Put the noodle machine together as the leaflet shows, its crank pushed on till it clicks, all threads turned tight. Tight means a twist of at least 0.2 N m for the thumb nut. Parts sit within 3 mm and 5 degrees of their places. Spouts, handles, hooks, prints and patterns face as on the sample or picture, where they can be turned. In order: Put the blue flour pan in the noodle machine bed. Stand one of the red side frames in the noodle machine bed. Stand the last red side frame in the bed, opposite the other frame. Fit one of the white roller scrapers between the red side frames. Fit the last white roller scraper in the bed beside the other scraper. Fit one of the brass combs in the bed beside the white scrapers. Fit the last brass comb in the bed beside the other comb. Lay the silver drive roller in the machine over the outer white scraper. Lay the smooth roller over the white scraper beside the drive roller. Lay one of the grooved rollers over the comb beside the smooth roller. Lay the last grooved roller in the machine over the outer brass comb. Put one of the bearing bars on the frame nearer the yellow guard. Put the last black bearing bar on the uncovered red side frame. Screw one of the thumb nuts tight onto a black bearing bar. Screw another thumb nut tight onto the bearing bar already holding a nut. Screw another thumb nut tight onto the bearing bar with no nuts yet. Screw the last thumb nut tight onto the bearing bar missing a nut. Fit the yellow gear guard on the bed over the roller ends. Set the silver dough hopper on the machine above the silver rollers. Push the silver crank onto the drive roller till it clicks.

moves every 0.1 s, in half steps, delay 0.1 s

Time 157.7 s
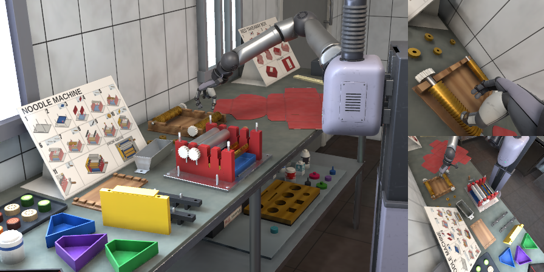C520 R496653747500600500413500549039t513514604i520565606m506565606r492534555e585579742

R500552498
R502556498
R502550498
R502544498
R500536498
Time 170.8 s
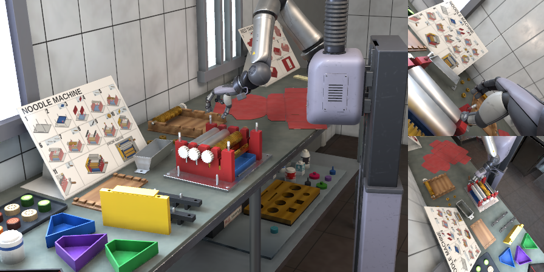C520 R504635674475595517418469549039t513514605i520565605m506565605r492533555e553551709

R456466593495500492500
R444478617495498492500e530512611
R439488627495498492500e530522613
R440496631495498492500e528530608
R440498631495500492500
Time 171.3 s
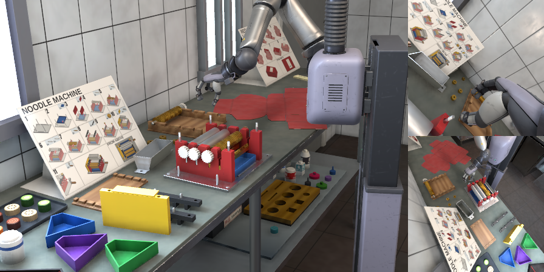C520 R496630692479597514417475549039t513514605i520565605m506565605r492533555e559551727

R440498631495500492500
R437500629495500492500
R437500629495500492500
R438500631495500492500e514542559
R438498631495500492500e510542551
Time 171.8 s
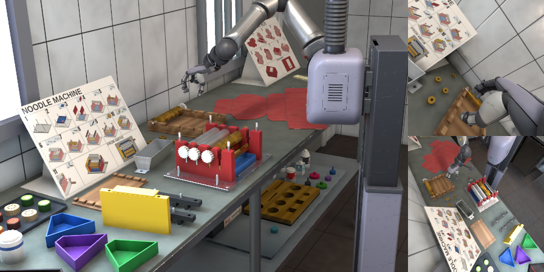C520 R482630720485598509415483550039t513514605i520565605m506565605r492533555e565559746

R438498631495498492500e501544544
R438498631495498492500e494542535
R439500629495498492500e485544528
R439502629495500492500e474548521
R439510627495500492500e465554516
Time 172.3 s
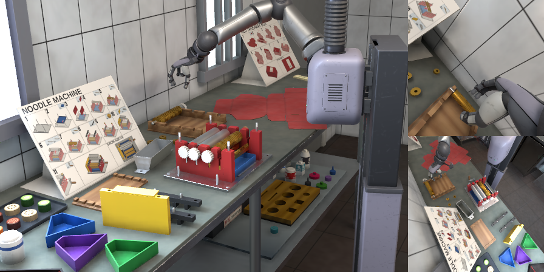C520 R471630744491599505414489550039t513514605i520565605m506565605r492533555e564566752

R442532619495500492500e455564511
R449560606495498490500
R463590582497498492500
R474606555497498492500
R487598530
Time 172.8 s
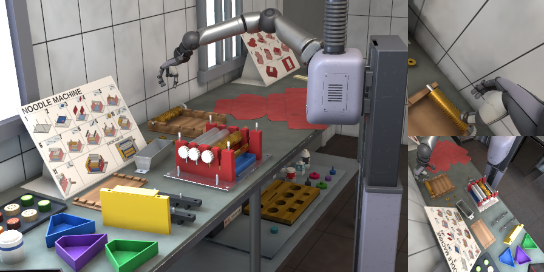C520 R460638767497600501413497550039t513514605i520565605m506565605r492533555e555579754

R493578513
R498548502
R502524500500500500500
hold
R502500498
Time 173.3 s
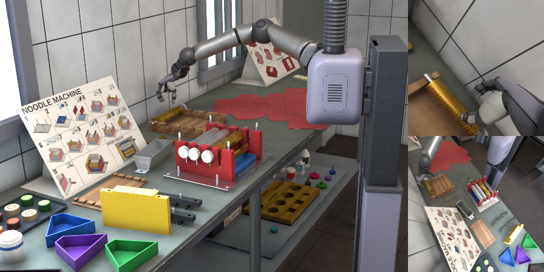C520 R458653771500600500413500549039t513514605i520565605m506565605r492533555e550586754

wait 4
R502496496
hold
hold
hold
R502514498
R500530498
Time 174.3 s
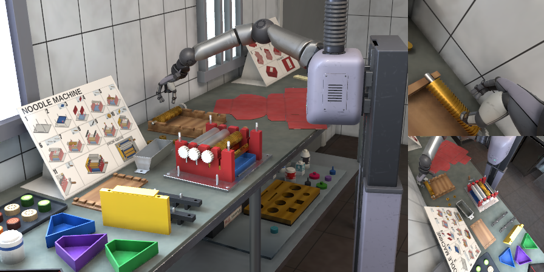C520 R458653771500600500413500549039t513514605i520565605m506565605r492533555e550586754

R500548500
R500554500498502500500
R500552500e490532501
R502548498
R502540498500500500500
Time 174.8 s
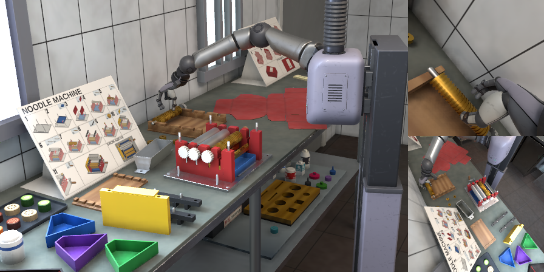C520 R458662771500600500413500550039t513514605i520565605m506565605r492533555e548590753

R502532498
R502522498
hold
hold
hold
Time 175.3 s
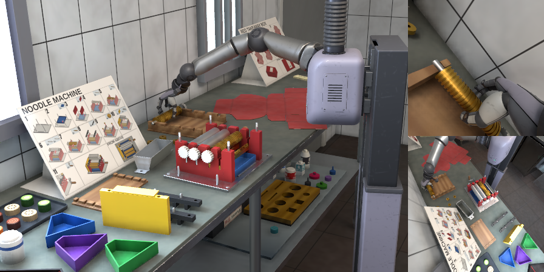C520 R458668771500600499413500550039t513514605i520565605m506565605r492533555e547594753

hold
Rt500504500i500496500m500495500
Rt500505500i500495500
Ri500495500m500494500
Rt500501500i500495500m499500500
Rt500509498i499496499m499496498r500500499
Rt501519495i499493498m499491497r500500498
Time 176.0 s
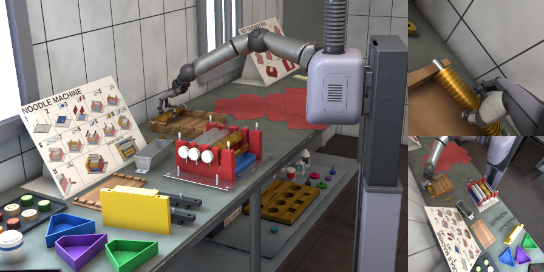C520 R458668771500600499413500550033t513516605i521561605m506561606r492533555e547594753

Rt502527492i498489497m500487496r500500497
Rt502525492m500488496
Rt502525492i499487497m500487495r500500498
Ri499487497r500500498
Rr500500498
hold
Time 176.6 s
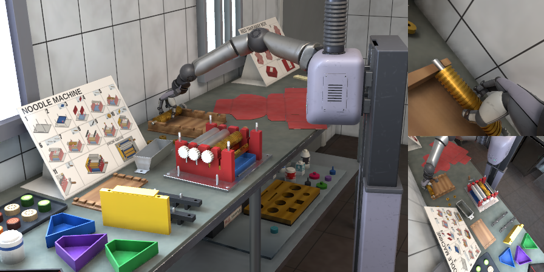C520 R458669771500600499413500550029t513519604i520560605m505560605r492534551e547594753

Rm499487496r500500498
R502484498
R502466498
R502436498500494500500r500501498
R502404496500484498500
R502376496497472494500
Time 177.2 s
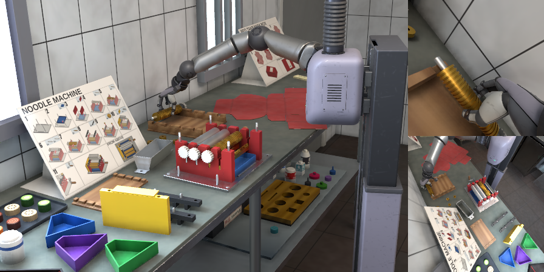C520 R458664771500600499412501548029t513519604i520560605m505560606r492534548e548592753

R502362496497460492500
R503364494497454490500m500487495r500501499
R506376485497450488500
R511394473497448488500
R518412460497448488500e500492498
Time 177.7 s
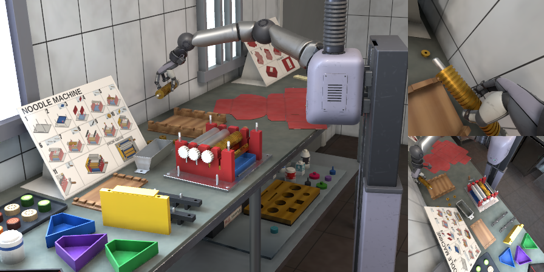C520 R458638770508600498402508519029t513519604i520560605m505560606r492535547e552586755

R524432447499448488500
R530448438501448488500
R533464430501448488500
R536474424503448488500
R539482417503450490500
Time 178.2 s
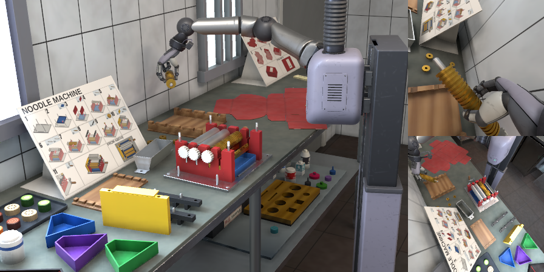C520 R463629760515599502402516487029t513519604i520560605m505560606r492535547e553584755

R541488413503450490500
R543492411503450490500
R543494409505450489500
R545494409507450489500
R545494409507448489500
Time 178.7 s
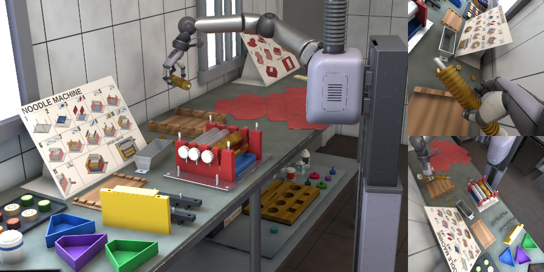C520 R471628744521597511414523455029t513519604i520560605m505560606r492535547e555581756

R545494409507448489500e497496494
R545494409507448489500
R545496409507450491500
R544496407509450491500
R544494407509450493500
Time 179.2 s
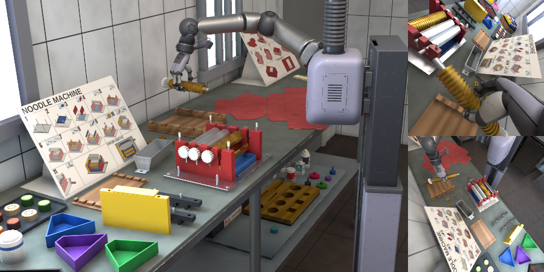C520 R480628725521595525439532428029t513519604i520560605m505560606r492535547e554579754

R544494407509450493500
R545494409509450493500
R545496409512450495500
R547496409512450495500
R547496409512450497500e479490472
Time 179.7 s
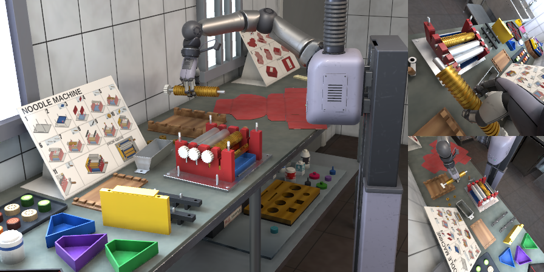C520 R488627709515592537465539415029t513519604i520560605m505560606r492535547e552576750

R547496409512450497500e479490470
R547496411512450499500
R547496411512448499500
R549496410512448499500
R548496408512450499500
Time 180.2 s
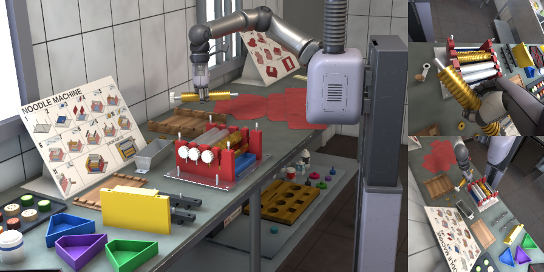C520 R497627690500588548500548412029t513519604i520560605m505560606r492535547e547573742

R548496408510450501500
R549496410510450503500
R549496410510450503500
R549496412511450505500e478488442
R549498412511450505500
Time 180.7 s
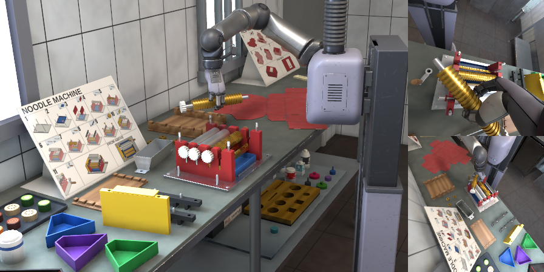C520 R505627675483584551526554420029t513519604i520560605m506560606r492535547e543570733

R547500414511450505500
R545502417511448505500
R544510421511448507500
R542516427509448507500
R539530435507450509500
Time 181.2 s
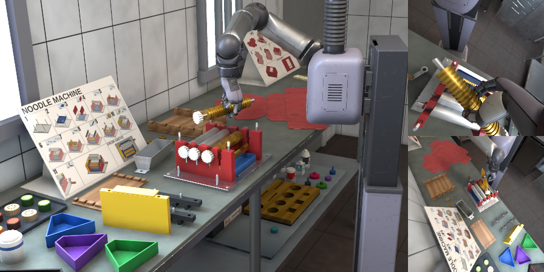C520 R514629657460579547551562440029t512519604i520560605m506561606r492535547e539567717

R534542446507452509500e485512451
R528550459505456508500
R519552474505464506500
R511540487502474504500
R506524495
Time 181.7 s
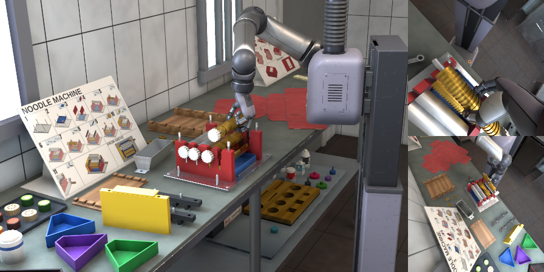C520 R518638649445575537562566458029t512519604i520560605m506561606r492535547e537569711

R504508498500494502500
hold
hold
Rt504524492m499485494r499501500
hold
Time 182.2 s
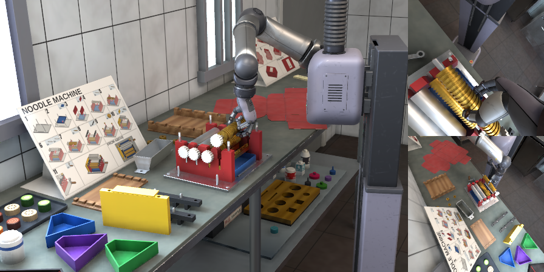C520 R518640648443574535563567461029t512519604i520560605m506561606r492535547e536570710

hold
R502496502
hold
hold
hold
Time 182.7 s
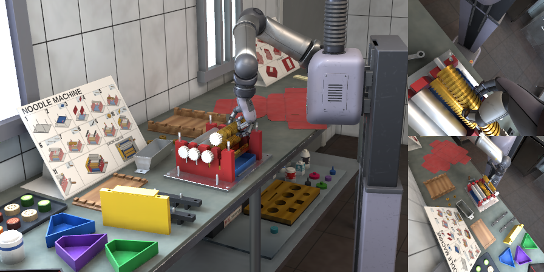C520 R518640649443574535563567461029t514519604i520560605m505560605r491536547e536570710

hold
R504506500502498500500t501524493m500486495
R504514502502496500500
R504522502502494500500
R502524502500494500500
R502522500500494500500
R502522500
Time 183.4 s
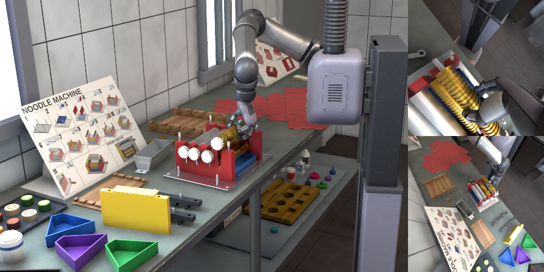C520 R518644649442574534564567463029t513519605i520560605m506561606r491536547e535572709

R504526500
R504532498
R504538498e489520493
R502540498
R502536500
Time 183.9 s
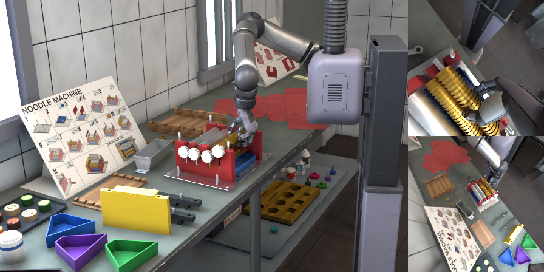C520 R518649649442574533565567464029t513519605i520560605m506561606r491536547e534574708

R502530500
hold
hold
hold
R500502500
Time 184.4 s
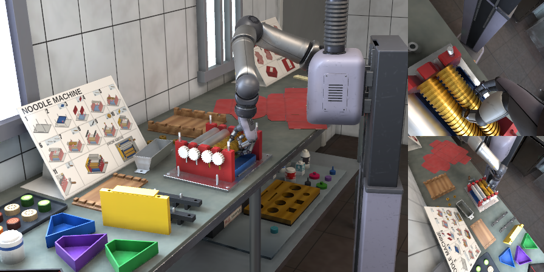C520 R518655649442574533565567464029t513519605i520560605m506560606r491536547e533576707

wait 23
Rt500524492
hold
hold
hold
hold
hold
hold
hold
hold
R498504500t500515496i499492498m500492497
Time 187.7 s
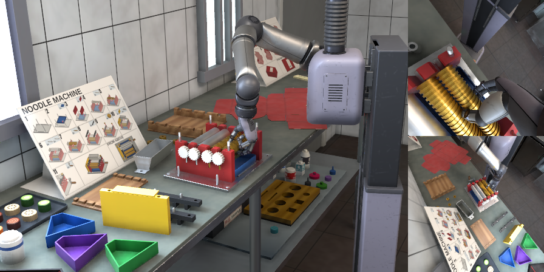C520 R519655649441574534564568464029t513519604i520560605m506560606r491536547e533576707

Rt500503500i500499500m500498500
Rt500499500i500501500m500501500
R498502502t500498500i500503500m500503500
Rt500497500i500503500m500504500
Rt500497500i500504500m500504500
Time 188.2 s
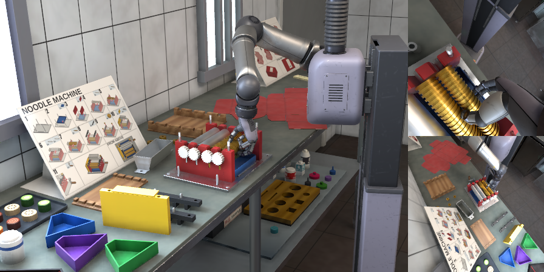C520 R519655649441574534565568464035t513516604i520563605m506562606r491536547e533576707

Rt500497500i500502500
hold
R502496498
R513484493
R523464486
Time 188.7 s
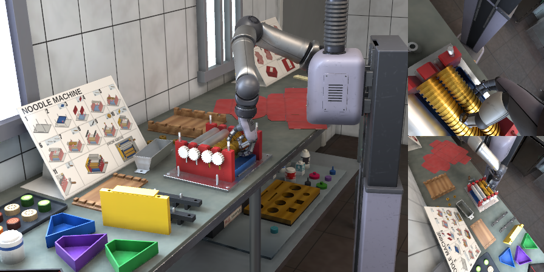C520 R519655649442574533565567464042t513512604i520565605m506566606r491536547e533576707

R530442481t500501500r500499503
R528420483500504498500t500501500m500499499r501498505e516470502
R519400488495514492500t500502500r501498505e518470516
R502396502493524487500r500499505e516476533
R482412522488532483500r500499504e511488549
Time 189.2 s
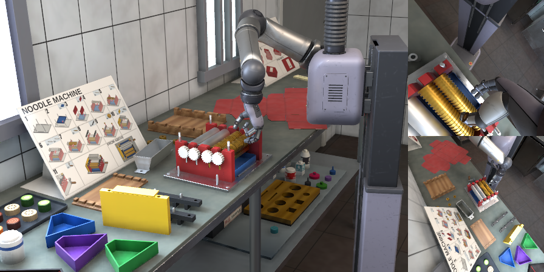C520 R523640646446576535565564459040t513513604i520565605m506565605r492534552e536570709

R464438540486536481500
R450460556484540482500
R443476564482540482500
R437486569482540482500
R437492571480540484500
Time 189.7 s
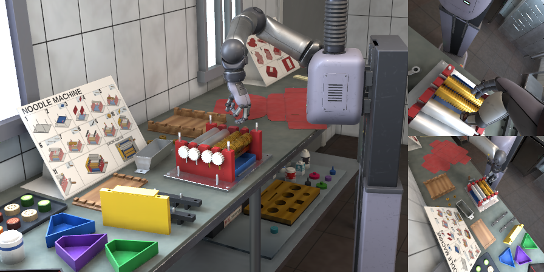C520 R516631655464585538559552439039t513514604i520565605m506565605r492533555e537571719

R437496571480540484500
R443498566483536488500e509534561
R454500555485528490500
R466498540489520493500
hold
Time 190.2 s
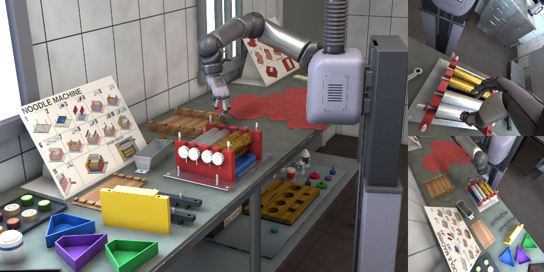C520 R504631669482593532546537419039t513514604i520565605m506565605r492533555e539578734

hold
R498500500500502500500
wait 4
R502500496
hold
hold
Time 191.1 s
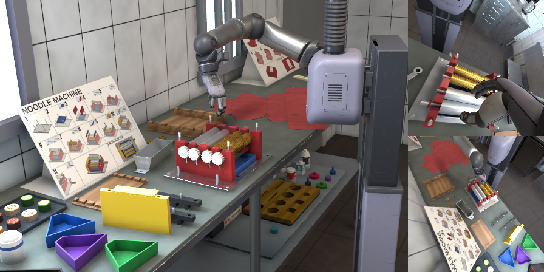C520 R503631670484593532544536418039t513514604i520565605m506565605r492533555e539579734

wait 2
R502498498 B500503499
B499509497
B498517494
B496525491
B496532488
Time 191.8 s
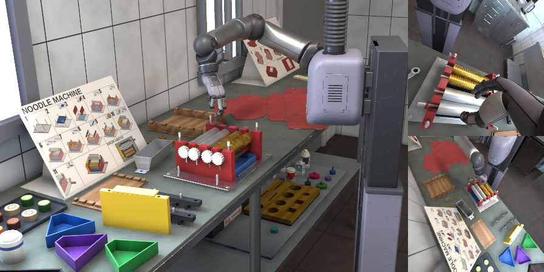C520 R503631668484593532543536417039t513514604i520565605m506565605r492533555e539579731

B495539485
B495545483
B494551481
B494556479
B493561477
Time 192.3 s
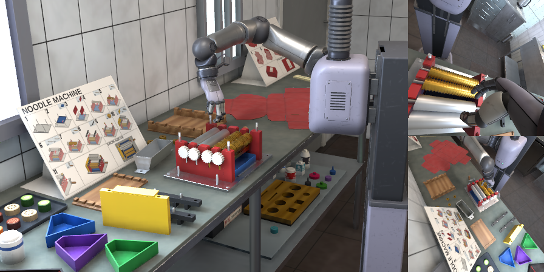C520 R502631652486593533539536415039t513514604i520565605m506565605r492533555e542579713

B493566476
B492569475
B492571474
B492572473
B492573472
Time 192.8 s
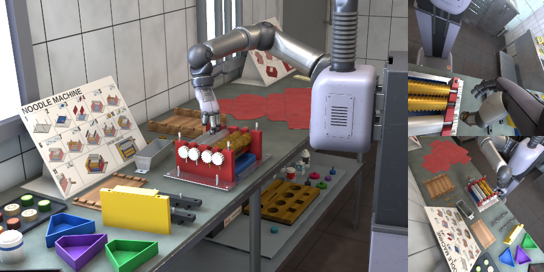C520 R498631626489593534531536412039t513514604i520565605m506565605r492533555e543579684

B492574472
B492573473
B493571474
B493568475
B493566476
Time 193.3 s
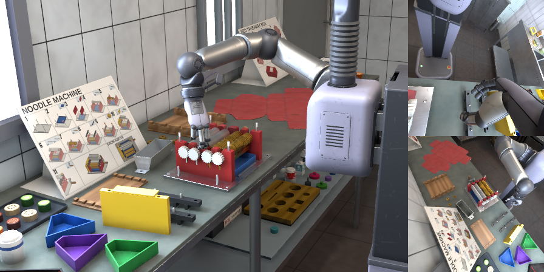C520 R491631598492593535522536409039t513514604i520565605m506565605r492533555e542579652

B493562477
B494557479
B494551481
B494545483
B495539485
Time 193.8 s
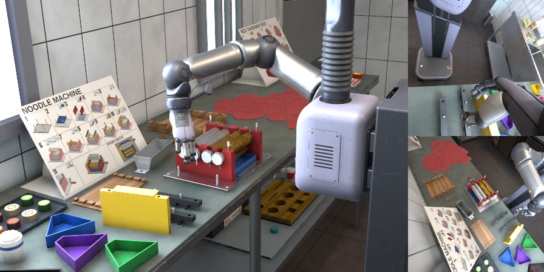C520 R482631575496593536514536408039t513514604i520565605m506565605r492533555e538579622

B496532488
B497525491
B498517493
B499509496
hold
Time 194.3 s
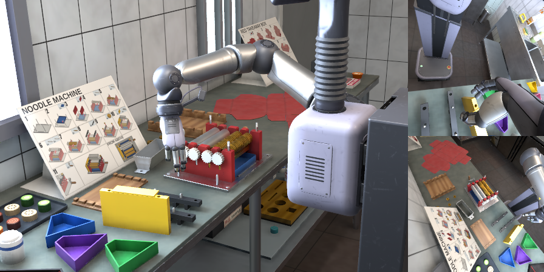C520 R478631565497593536510536407039t513514604i520565605m506565605r492533555e536579612

hold
hold
hold
hold
hold
